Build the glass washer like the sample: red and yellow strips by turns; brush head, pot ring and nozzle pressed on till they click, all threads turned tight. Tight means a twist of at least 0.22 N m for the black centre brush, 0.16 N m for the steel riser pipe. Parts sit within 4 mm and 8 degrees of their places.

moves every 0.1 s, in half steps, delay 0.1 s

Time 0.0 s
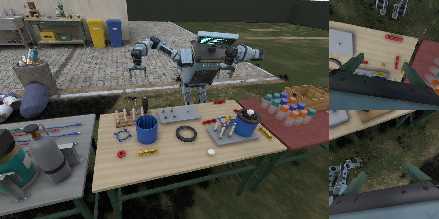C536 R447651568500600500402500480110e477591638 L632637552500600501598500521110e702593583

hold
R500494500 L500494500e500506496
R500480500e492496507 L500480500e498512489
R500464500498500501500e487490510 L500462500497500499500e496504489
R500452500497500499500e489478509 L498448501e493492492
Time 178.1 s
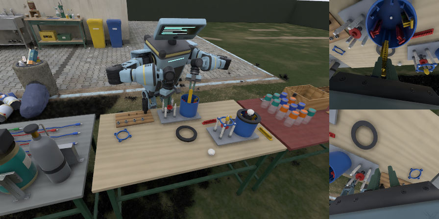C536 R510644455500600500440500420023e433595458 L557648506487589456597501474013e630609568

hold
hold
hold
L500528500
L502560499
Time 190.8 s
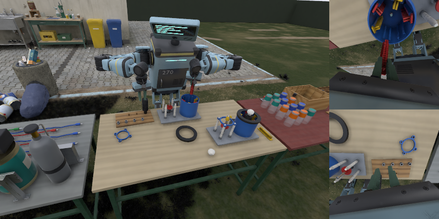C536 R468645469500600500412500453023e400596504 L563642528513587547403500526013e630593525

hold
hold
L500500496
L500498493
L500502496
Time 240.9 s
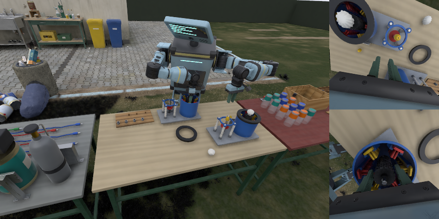C536 R559673517499600500489500401058e484606506 L620645472501600501406501467023e687595510

R500500500500610500500
R500500500500614500500e501504502
R500500500500614500500
R500500500500612500500
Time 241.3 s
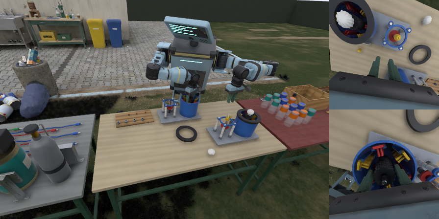C536 R559673517499600500421499438058e484607506 L620645472501600501406501467023e687595510

R500502500500614500500
R500502500500614500500
R500500500500614500500
R500500500500614500497
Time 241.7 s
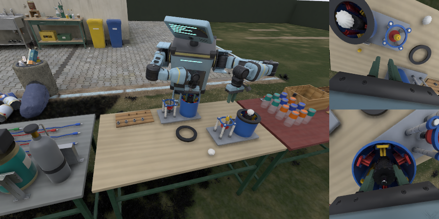C536 R559673517499600500402499519049e484610506 L620645472501600501406501467023e687595510

R500500500500614500500
R502500499500614500500e500508500
R502500499500614500500
R500500500500616500500
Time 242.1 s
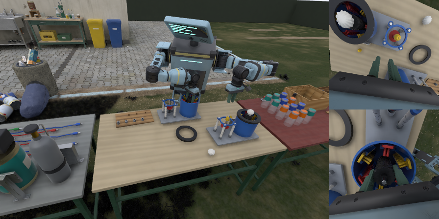C536 R559673517499600501451499587049e483613506 L620645472501600501406501467023e687595510

R500500500500614500500
R500500500500614500500
R500500500500614500500
R502500499500616500500
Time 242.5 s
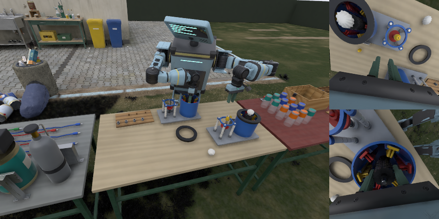C536 R559673517499600501534500594049e483617507 L620645472501600501406501467023e687595510

R502500499500614500500
R500500500500614500500
R500500500500614500500
R500500500500614500500e502514503
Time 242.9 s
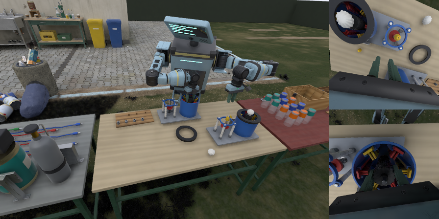C536 R559673517499600501594500534049e483621508 L620644472501600501406501467023e687595510

R500500500500616500500
R502500499500614500500
R502500499500614500500
R500500500500606500500
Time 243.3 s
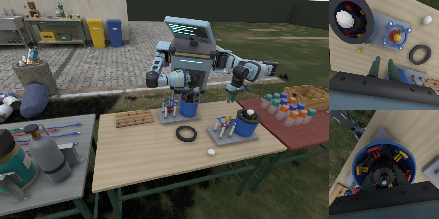C536 R559674517499600500587501451049e483626509 L620645472501600501406501467023e687595510

R500500500500566500500
R500500500500522500500
hold
hold
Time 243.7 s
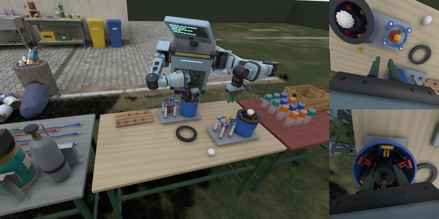C536 R559674517499600500552501414049e484629510 L620645472501600501406501467023e687595510

R502500499500452500509
R502500499500404500500
R500500500500388500500
R498500501500386500500
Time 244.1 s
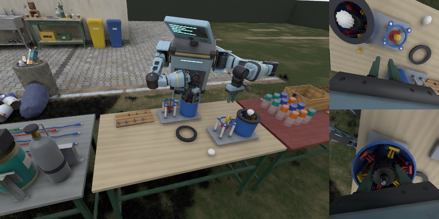C536 R559674516499600500578501438058e484627509 L620645472501600501406501467023e687595510

R498500501500384500500
R500500500500386500500
R500500500500386500500
R500500500500386500500
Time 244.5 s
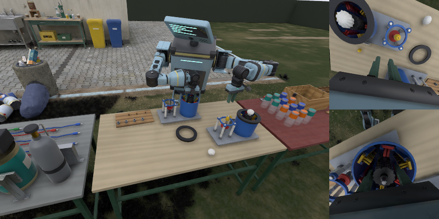C536 R559674517499600500598501519058e483622508 L620645472501600501406501467023e687595510

R500500500500386500500e501474495
R500500500500388500500
R500498500500386500500
R500500500500386500500
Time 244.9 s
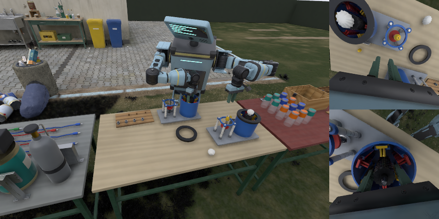C536 R559674517499600500550500587058e483617507 L620645472501600501406501467023e687595510

R500500500500386500500
R500500500500386500500
R500500500500384500500
R500500500500386500500
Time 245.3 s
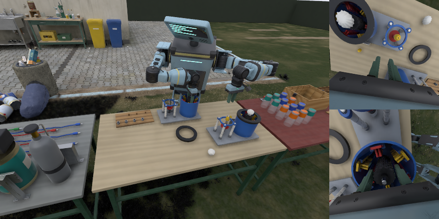C536 R559674517499600500466500594058e483614506 L620645472501600501406501467023e687595510

R500500500500386500500
R500500500501386502500
R500500500501386502500
R500500500500386500500
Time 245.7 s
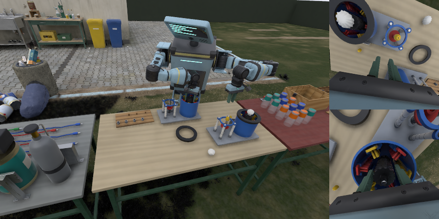C536 R559674517499600500406499535058e484611506 L620645472501600501406501467023e687595510

R501500502502386499500
R500500500500386500500e502482499
R500500500500386500500
R500500500500386500500
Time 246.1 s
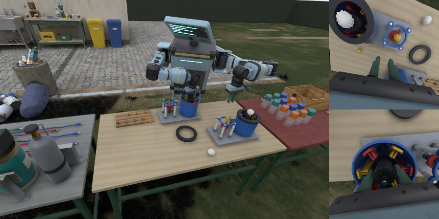C536 R559674517499600500413499451058e484608506 L620645472501600501406501467023e687595510

R500500500500386500500
R500498500500394500500
R500500500500434500500
R500500500500476500500
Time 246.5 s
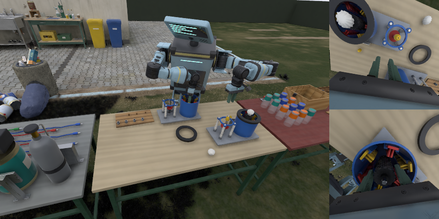C536 R559674517499600500478500402058e484605506 L620645472501600501406501467023e687595510

hold
hold
R500500500500550500489
R500500500500598500500
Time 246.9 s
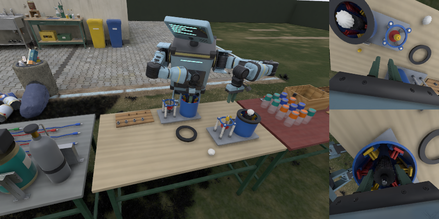C536 R559674517499600500489500401058e484605506 L620645472501600501406501467023e687595510

R500500500500612500500
R500500500500614500500e500506500
R500500500500614500500
R500500500500614500497
